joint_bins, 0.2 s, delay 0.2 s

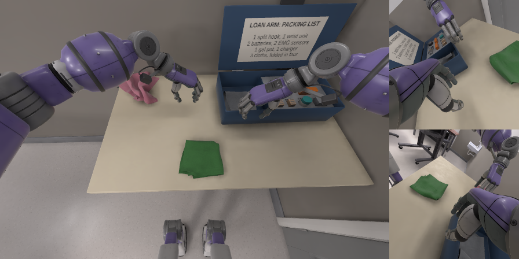R joints 92 64 -78 103 109 -59 -60, 446 -201 881, 0 0 -100, 4 100 0, 40, tips 15 19 124, 21 75 125, 4 75 125, -12 74 122. L joints 93 32 -76 84 94 -60 -42, 527 28 872, 0 0 -100, -9 100 0, 41, tips 15 -19 124, 21 -75 126, 4 -75 125, -12 -75 122. Torso joints 425. Base. Head 0 60. Camera 156 0 1289, 50 0 -87, 0 -100 0

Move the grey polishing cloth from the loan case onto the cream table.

129 123 130 117 131 123 122 103 128 130 128 128 126 128 128 128 128 128 126 128 128 128 128 128 128 128 128 108 128 128 128 128 128 128 128 128 128 128 128 128 128 128 128 128 128 128
